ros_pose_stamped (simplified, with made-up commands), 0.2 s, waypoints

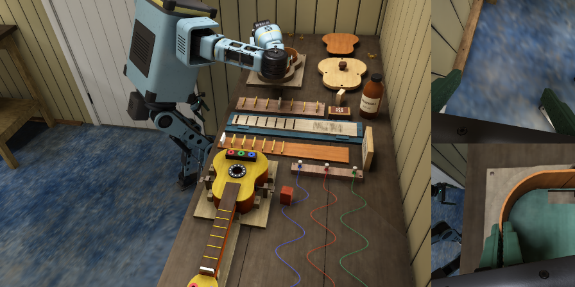R 403 -188 951, 25 42 -87, 84 -53 -2, 4. L 260 272 361, 38 -36 -85, -70 -72 -1, 110. Base. Camera -541 -1515 1825, 32 68 -66, 86 -51 -10
right_pose: {position: {x: 0.4033, y: -0.1883, z: 0.9509}, orientation: {x: -0.849, y: -0.465, z: -0.218, w: 0.130}}
right_gripper: {position: 0.0036}
left_pose: {position: {x: 0.2598, y: 0.2721, z: 0.3610}, orientation: {x: 0.891, y: -0.363, z: 0.255, w: 0.098}}
left_gripper: {position: 0.1100}
base: {forward: 0.0000, left: 0.0000, turn_left: 0.000}

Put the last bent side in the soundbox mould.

right_pose: {position: {x: 0.4033, y: -0.1883, z: 0.9477}, orientation: {x: -0.848, y: -0.465, z: -0.217, w: 0.130}}
right_gripper: {position: 0.0000}
left_pose: {position: {x: 0.2596, y: 0.2719, z: 0.3612}, orientation: {x: 0.891, y: -0.363, z: 0.255, w: 0.098}}
base: {forward: -0.0001, left: -0.0001, turn_left: 0.000}
